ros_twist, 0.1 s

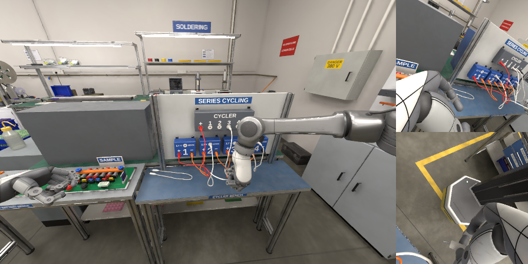R 524 -161 937, 46 35 -82, -85 -9 -51, 0, tips 18 41 121, 19 62 123, 7 49 67, -11 47 60. L 441 339 1022, -11 -88 -47, -99 8 9, 11, tips 17 -31 122, 18 -70 123, 7 -47 80, -11 -43 71. Base. Camera 146 -6 1339, 90 -7 -44, -8 -100 0

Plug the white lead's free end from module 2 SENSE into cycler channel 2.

right_twist: {linear: {x: 0.066, y: -0.012, z: 0.100}, angular: {x: -0.47, y: -0.12, z: 0.57}}
right_gripper: {position: 0.000}
right_thumb: {thumb_x: 0.000, thumb_y: 0.000, thumb_z: 0.000}
right_index: {index_x: 0.000, index_y: 0.000, index_z: 0.000}
right_middle: {middle_x: 0.000, middle_y: 0.000, middle_z: 0.000}
right_ring: {ring_x: 0.000, ring_y: 0.000, ring_z: 0.000}
left_twist: {linear: {x: 0.000, y: 0.000, z: 0.000}, angular: {x: 0.00, y: 0.00, z: 0.00}}
left_gripper: {position: 0.011}
left_thumb: {thumb_x: 0.000, thumb_y: 0.000, thumb_z: 0.000}
left_index: {index_x: 0.000, index_y: 0.000, index_z: 0.000}
left_middle: {middle_x: 0.000, middle_y: 0.000, middle_z: 0.000}
left_ring: {ring_x: 0.000, ring_y: 0.000, ring_z: 0.000}
cmd_vel: {linear: {x: 0.000, y: 0.000}, angular: {z: 0.00}}
